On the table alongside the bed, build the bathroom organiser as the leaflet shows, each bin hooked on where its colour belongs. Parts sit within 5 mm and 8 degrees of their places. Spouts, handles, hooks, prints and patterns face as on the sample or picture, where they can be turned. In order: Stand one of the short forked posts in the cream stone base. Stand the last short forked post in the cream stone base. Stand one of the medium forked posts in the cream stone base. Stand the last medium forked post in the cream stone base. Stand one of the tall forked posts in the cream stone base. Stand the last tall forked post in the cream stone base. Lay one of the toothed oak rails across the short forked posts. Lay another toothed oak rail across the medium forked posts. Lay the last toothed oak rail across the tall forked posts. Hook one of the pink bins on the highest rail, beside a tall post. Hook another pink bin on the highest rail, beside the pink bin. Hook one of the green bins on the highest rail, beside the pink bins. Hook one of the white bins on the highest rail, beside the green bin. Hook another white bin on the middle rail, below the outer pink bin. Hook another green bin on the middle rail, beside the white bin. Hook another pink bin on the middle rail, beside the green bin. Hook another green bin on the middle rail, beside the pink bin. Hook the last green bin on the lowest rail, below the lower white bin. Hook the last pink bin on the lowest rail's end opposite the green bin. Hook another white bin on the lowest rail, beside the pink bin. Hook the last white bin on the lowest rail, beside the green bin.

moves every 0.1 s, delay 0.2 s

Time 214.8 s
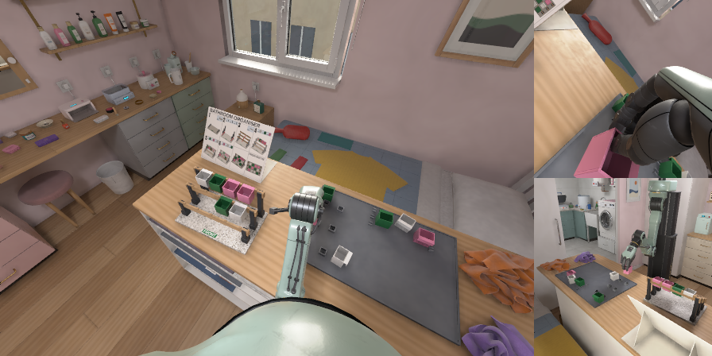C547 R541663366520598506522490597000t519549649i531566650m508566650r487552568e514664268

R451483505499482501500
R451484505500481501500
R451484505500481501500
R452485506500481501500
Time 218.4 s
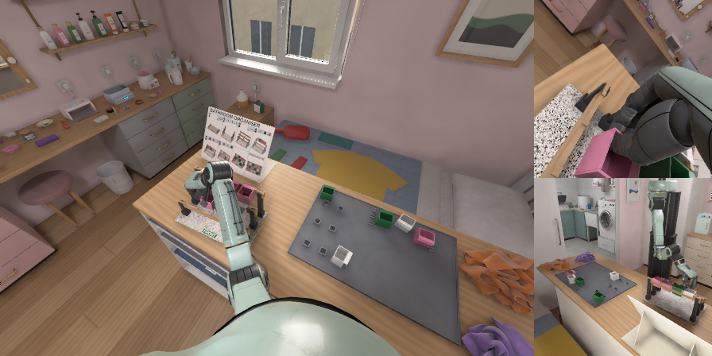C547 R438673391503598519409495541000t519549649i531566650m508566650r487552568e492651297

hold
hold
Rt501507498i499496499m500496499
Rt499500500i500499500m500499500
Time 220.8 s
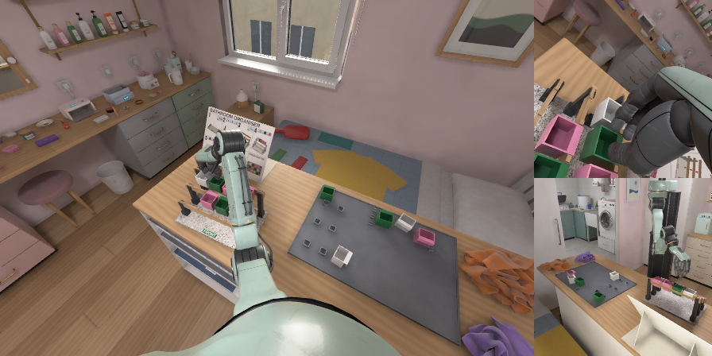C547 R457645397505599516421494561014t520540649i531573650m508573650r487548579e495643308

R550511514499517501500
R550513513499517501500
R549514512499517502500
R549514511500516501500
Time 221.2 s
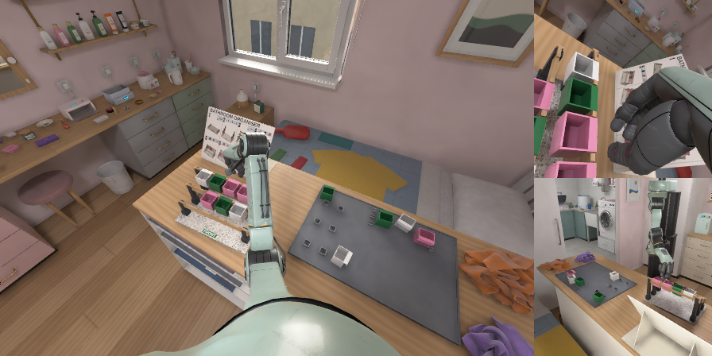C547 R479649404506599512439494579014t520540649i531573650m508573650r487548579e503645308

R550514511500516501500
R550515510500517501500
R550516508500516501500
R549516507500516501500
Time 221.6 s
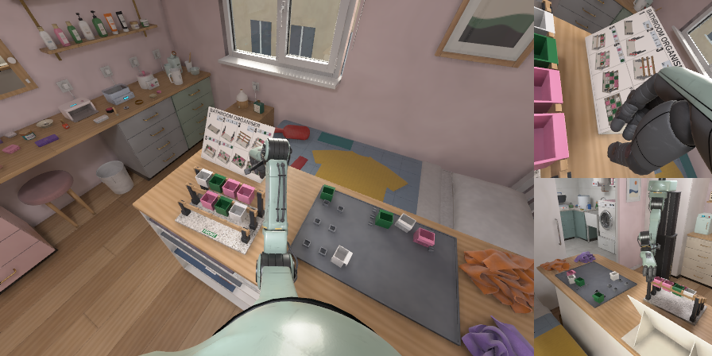C547 R501655409506599509462494592014t520540649i531573650m508573650r487548579e511647306

R549516507500516501500
R550516506501516501500
R550517505501516501500
R550517504500516501500
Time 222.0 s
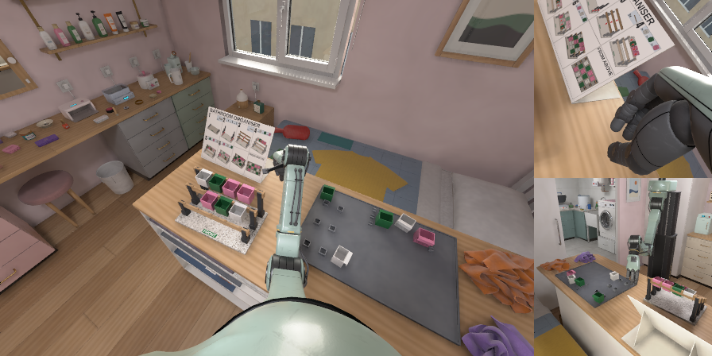C547 R523663412505600507486493599014t520540649i531573650m508573650r487548579e518648304

R549517503501516501500
R549517503501516501500
R549517501501516501500
R549517501501516501500
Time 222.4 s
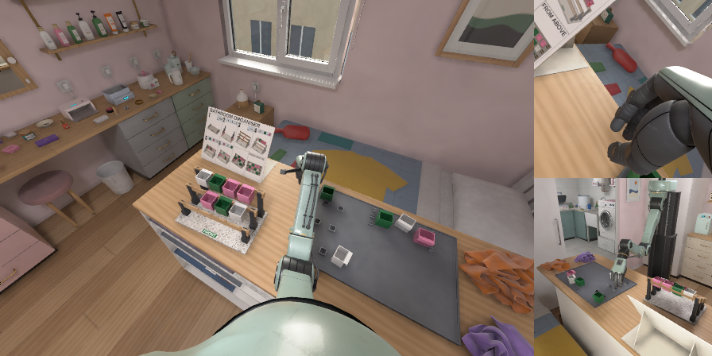C547 R546670413504600507510493599014t520540649i531573650m508573650r487548579e524648302

R549518500501516501500
R547519499502515501500
R539518499502513500500
R527516499501509500500
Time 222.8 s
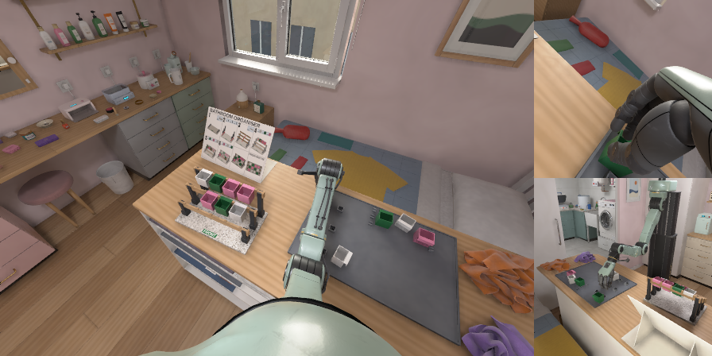C547 R567678413503600507534493594014t520540649i531573650m508573650r487548579e530647302

R514511499500505500500
R504505500
hold
hold
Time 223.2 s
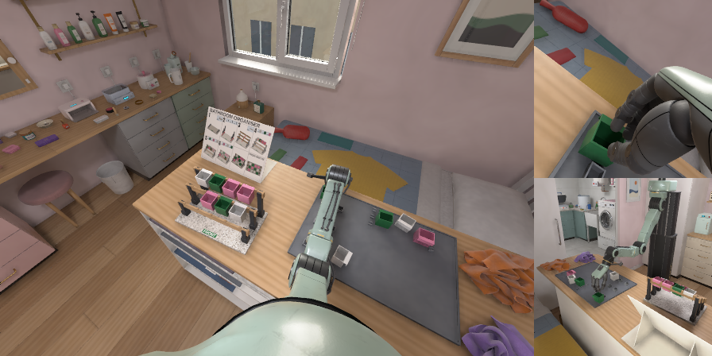C547 R578685413503600507545492589014t520540649i531573650m508573650r487548579e534646302

hold
hold
R500509500
R500519499501500499500
R500521499
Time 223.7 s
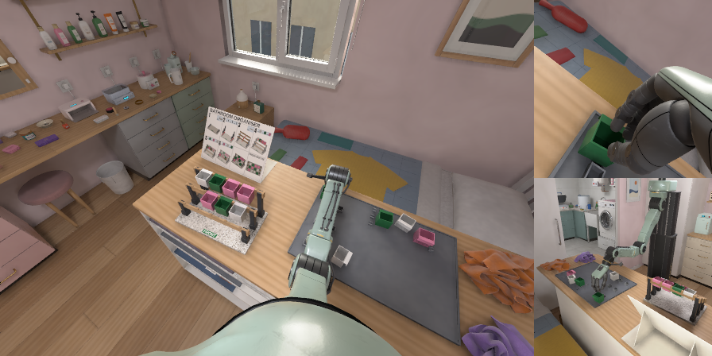C547 R578685413503600507545492589014t520540649i531573650m508573650r487548579e534646302

R499518499t500501500i500499500m500498500
R499514499t500504500i500496500m500495500
R500511499i500495500m500495500
Rt500504500i500495500m500495500
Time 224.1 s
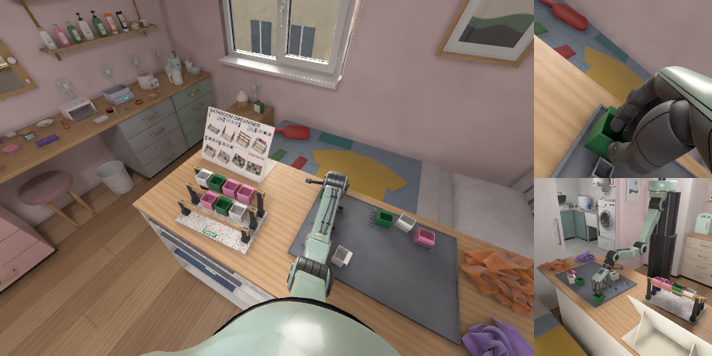C547 R578693413504600508545491589014t520540649i531573650m508572650r487548579e533647300

R500502500t500504500i500495500m500495500
Rt500504500i500495500m500495500
Rt499502500i500495500m500499500
Rt500504498i499499499m500498498
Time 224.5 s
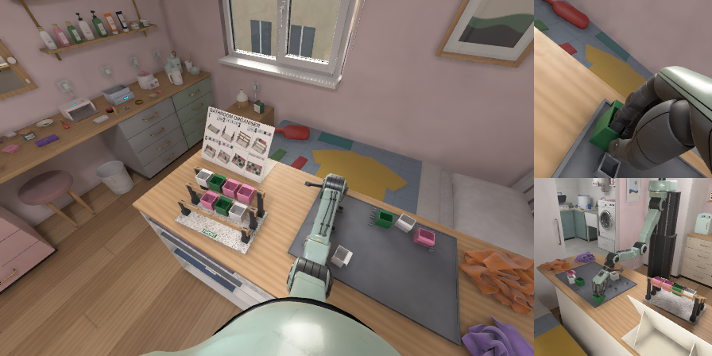C547 R578696413504600508545491589003t520544649i531567650m508566650r487548579e533648300

Rt501510496i499497498m500495497r500500497
R500498500t501514495i499496497m500493496r500500496
R500489500t501512496i499495498
R500477500t501512496i499494498r500500497
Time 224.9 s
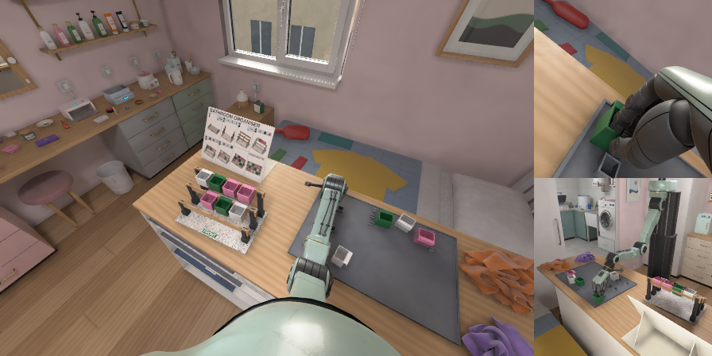C547 R578696413504600508545491589000t520546648i530564650m508565650r487548579e533648300

R499463500r500500497
R496453499r500500497
R488450497r500501497
R480453496r500501497
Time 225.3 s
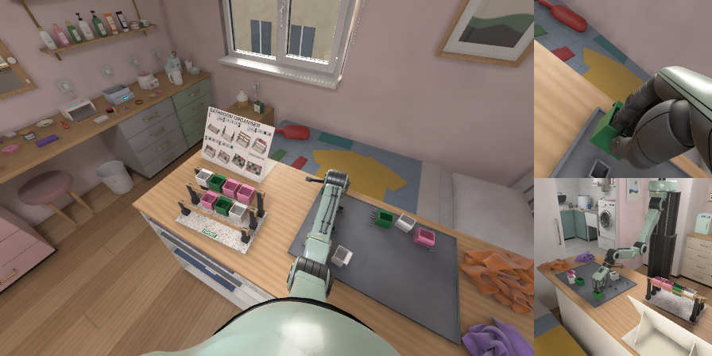C547 R578686413504600508545491589000t520547648i531564650m509564649r487548574e533647300

R471458494
R463464492r500501497
R457471490
R453476489
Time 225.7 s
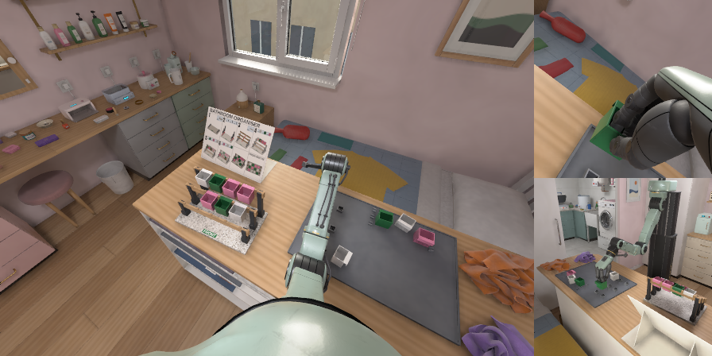C547 R569666411504600509545490589000t520547648i531564650m509564649r487549570e530646303

R452480488499501501500r499502499
R451482488
R450483488
R450485488
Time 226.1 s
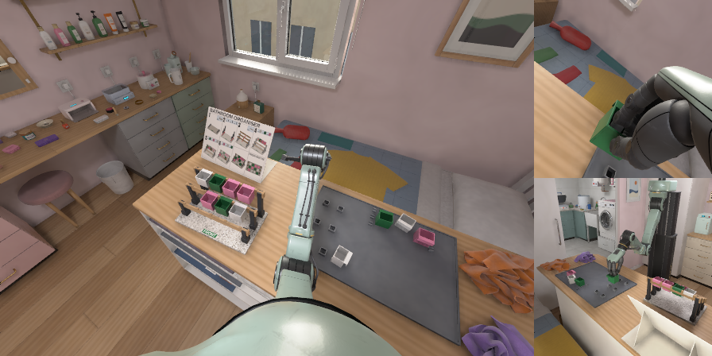C547 R550654406504600509546490588000t520547648i531564650m509564649r486551568e522648302

R449487487
R449488487499500500500
R449488488
R449488488
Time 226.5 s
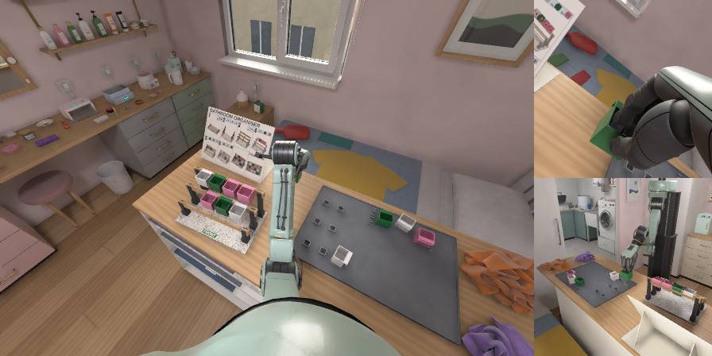C547 R528648400504600509546490588000t520547648i531564650m509564649r486552568e512650301

R449489488
R449491488
R449491488
R449491488
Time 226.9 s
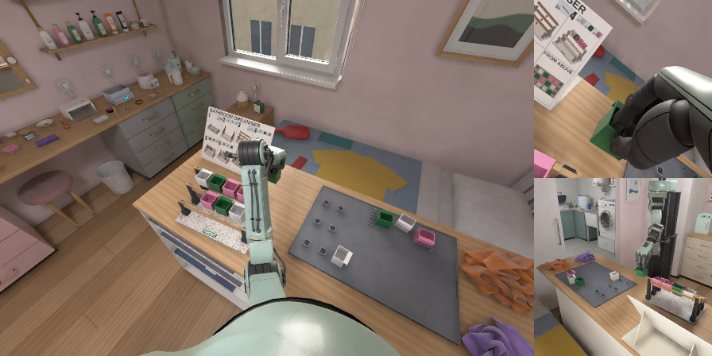C547 R506642395505600509546490588000t520547648i531564650m509564649r486552568e502649301

R449492488
R448493488
R448494489
R449496490499501500500
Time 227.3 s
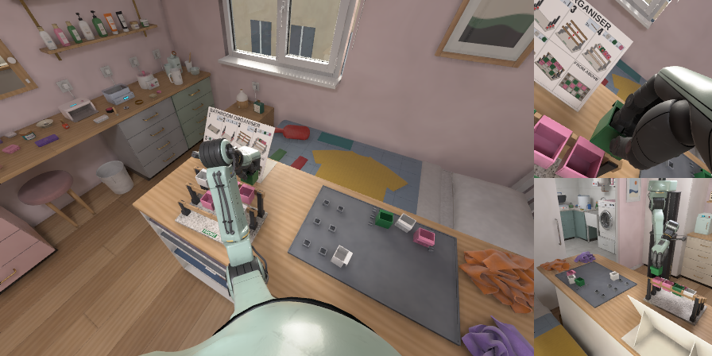C547 R483639390504600508546491588000t520547648i531564650m509564649r486552568e490648301

R448498491
R448500492500500501500
R448503493
R449509495
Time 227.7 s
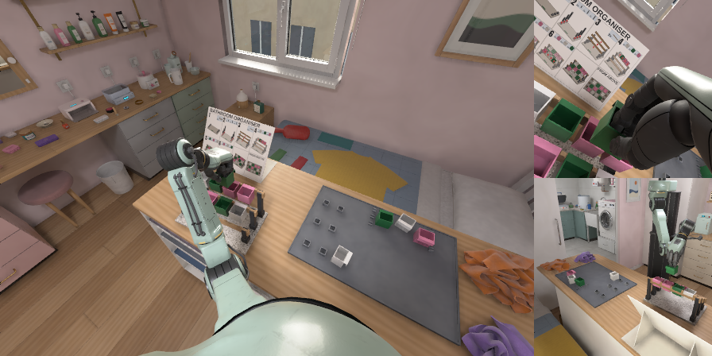C547 R460637385505600507547491588000t520547648i531564650m509564649r486552568e477644300

R453518499
R458527503
R468537508
R478543512
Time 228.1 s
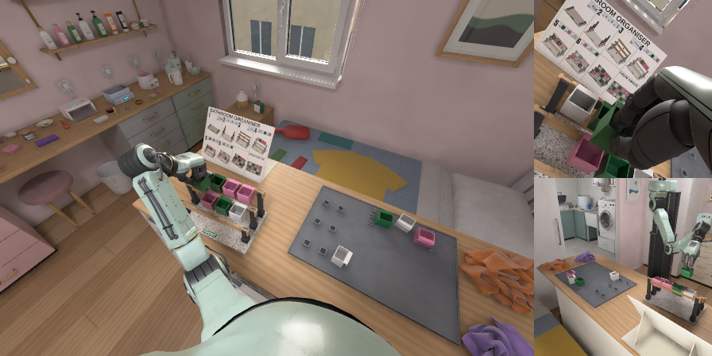C547 R438641383505600508547491588000t520547648i531564650m509564649r486552568e467641298

R486544514
R492540513
R497529507
R500516502
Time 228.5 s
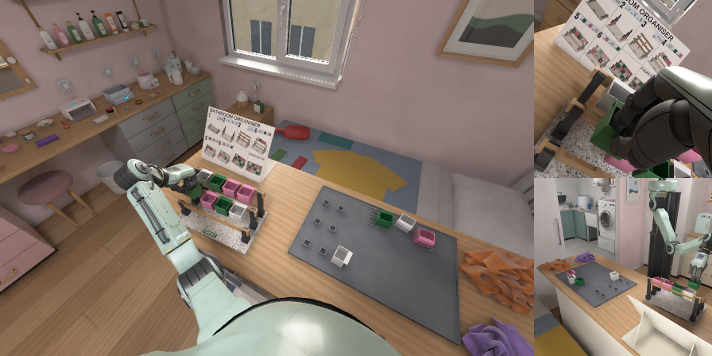C547 R426659388505600507547491588000t520547648i531564650m509564649r486552568e465641296

R502507500
Rt502512496
hold
hold
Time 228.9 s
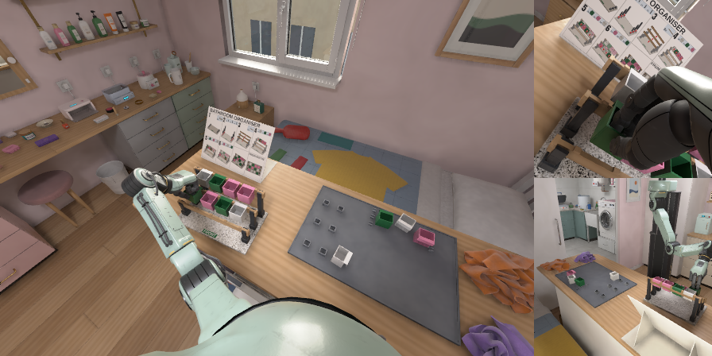C547 R425667389504600508547491588000t520547648i531564650m509564649r486552568e466642295

R501501502501498500500
R502502504502496499500
R504504505503496499500
R504505505503496500500
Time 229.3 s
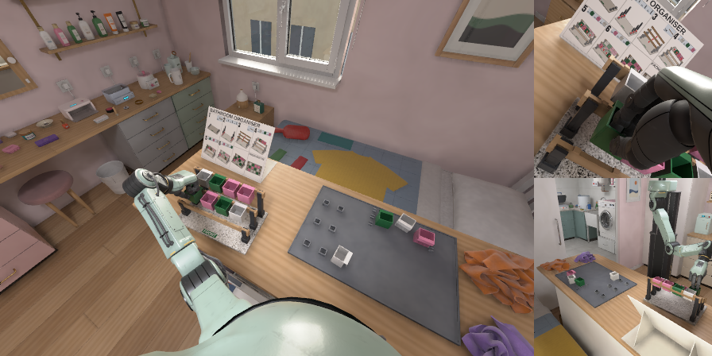C547 R425668390504600508546491588000t520547648i531564650m509564649r486552568e466642295

R502507504
R501507502
R500508500
R500509500
